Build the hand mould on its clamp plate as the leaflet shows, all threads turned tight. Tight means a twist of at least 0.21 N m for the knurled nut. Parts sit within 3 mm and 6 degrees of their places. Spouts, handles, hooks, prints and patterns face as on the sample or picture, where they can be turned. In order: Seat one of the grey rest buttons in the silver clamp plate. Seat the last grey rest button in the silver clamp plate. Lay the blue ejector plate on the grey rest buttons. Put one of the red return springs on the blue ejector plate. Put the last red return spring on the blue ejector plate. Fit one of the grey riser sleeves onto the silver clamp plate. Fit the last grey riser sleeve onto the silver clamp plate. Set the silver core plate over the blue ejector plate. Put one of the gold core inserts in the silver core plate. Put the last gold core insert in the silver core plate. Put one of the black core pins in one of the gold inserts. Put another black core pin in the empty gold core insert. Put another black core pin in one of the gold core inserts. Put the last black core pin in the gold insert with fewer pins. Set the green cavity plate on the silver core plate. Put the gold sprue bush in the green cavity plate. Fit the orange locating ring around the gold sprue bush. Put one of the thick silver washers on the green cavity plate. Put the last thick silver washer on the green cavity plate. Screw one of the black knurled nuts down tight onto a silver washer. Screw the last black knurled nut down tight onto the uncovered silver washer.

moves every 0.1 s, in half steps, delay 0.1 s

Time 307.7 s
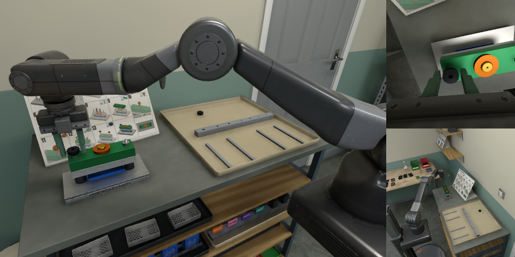C529 R420597382500600501588500547039e508520360

R504498500500388498500
R504498500500388498500
R502496498500388500500
R502498498500388500500
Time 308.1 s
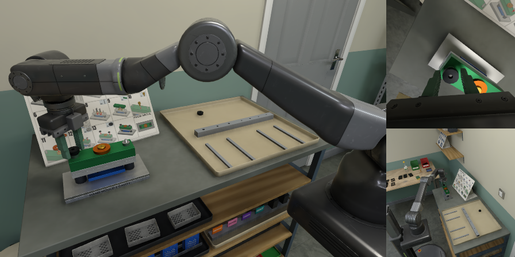C529 R420597382500600501525499597039e508520360

R504498500500388500500
R504498500500392500500
R504496500500418500500
R504496498500446500500
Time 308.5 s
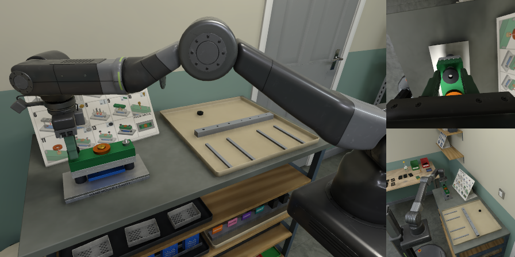C529 R420597382500600501449499586039e508520360

R502498498500474500500
hold
hold
R504498500500500500461
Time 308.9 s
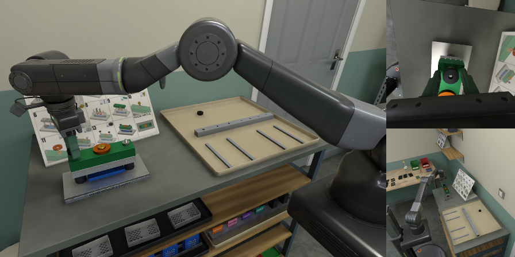C529 R420597382500600500435500576039e508520360

hold
hold
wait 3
R502496498500504500500
R502496498500524500500
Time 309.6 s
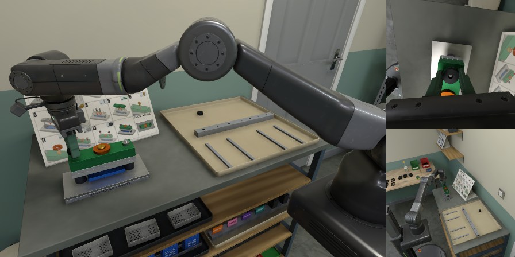C529 R420597382500600500435500576030e508520360

R502496498500548500500
R502496498500576500500
R502496498502596502500
R502496498502604502500
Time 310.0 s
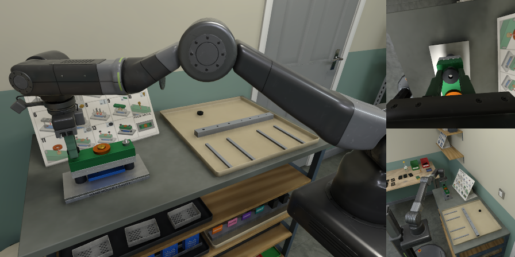C529 R420597382500600500464500593030e508521360

R502496498500604502500
R502496498500606502500
R502496500502606502500
R502496498502606502500
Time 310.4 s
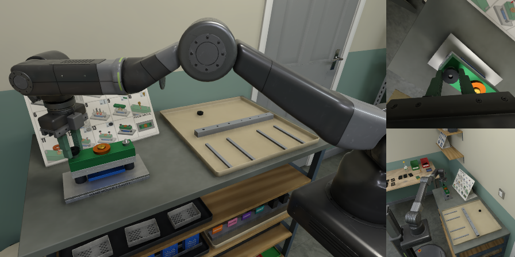C529 R420597382500600500538499592030e508520360

R502496498500606502500
R502496498500606502500
R502496498500606502500
R502496498500606502500
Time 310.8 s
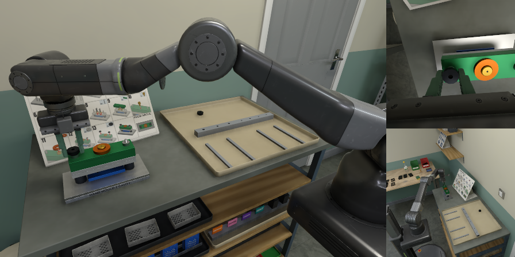C529 R420597382500600501592499539030e508520360

R502496498500606502500
R502496498500606502500
R502496498500602502500
R502496498500578502500
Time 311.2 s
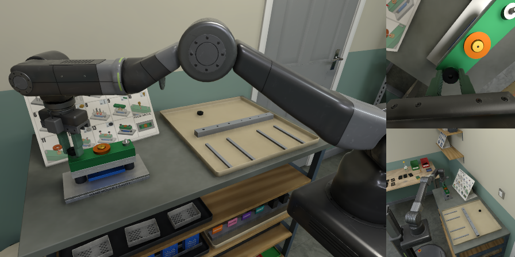C529 R420597382501600501593500464030e508521360

R504496500500552500500
R504498500500528500500
hold
R504498500
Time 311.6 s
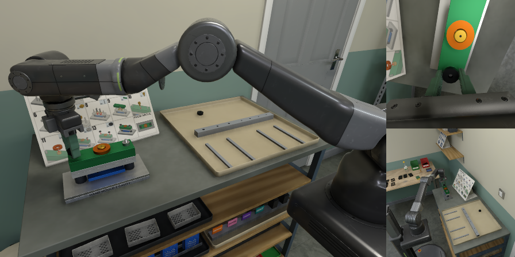C529 R420597382500600500572500430031e508520360

hold
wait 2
R506498500
R508498502
hold
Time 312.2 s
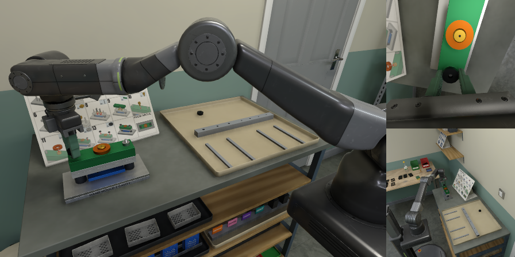C529 R420597382500600500571500430031e508520360

hold
R508498502502502500511
hold
hold
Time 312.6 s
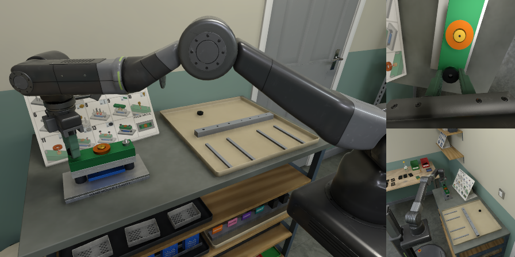C529 R420597382500600500571501429031e509520360

hold
R504496500
hold
hold
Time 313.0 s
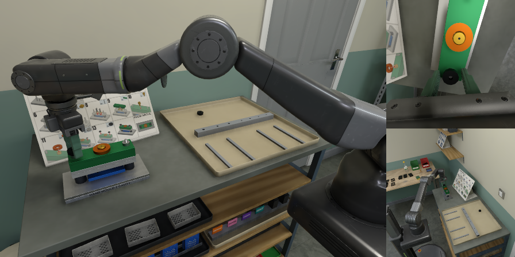C529 R420597382500600501570501429042e509519360

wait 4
R502498498
hold
hold
hold
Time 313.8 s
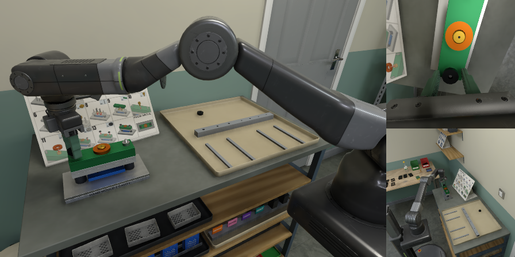C529 R420597382500600501570501429042e509520360

R502480498
R504460502500498500500
R516440518500492500500
R532436540500484500510
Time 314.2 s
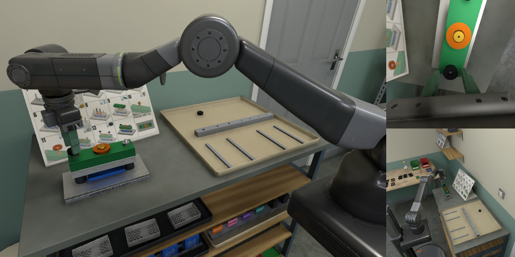C529 R420592383500600501571501430042e509519360

R550460566500474500500
R564494582500466500500
R570512590500464500500
R568512590500464500500
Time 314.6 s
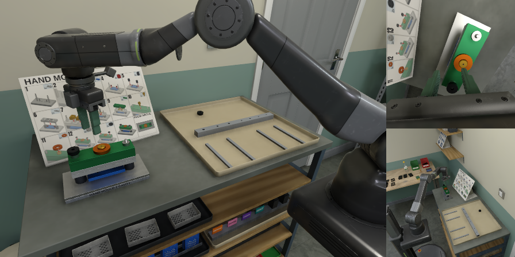C529 R431586397500600501584501446048e516507366

R568510590500464498500
R568512590500462498500
R568510592500462500500
R570512590500464500500
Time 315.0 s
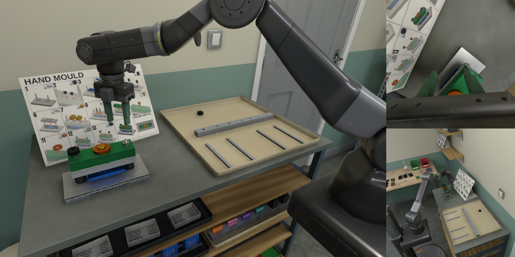C529 R445589417500600500596500471052e522500376

R570510590500464500500
R568512590500464500500
R568510592500462500500
R568510592500462500500
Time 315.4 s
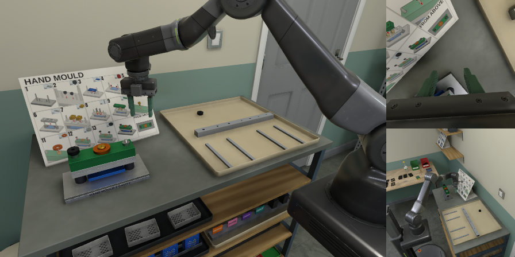C529 R459592436500600500600500497052e528497386

R568510590500464500500
R568512590502464500500
R568512590502462500500
R568512590500462500500
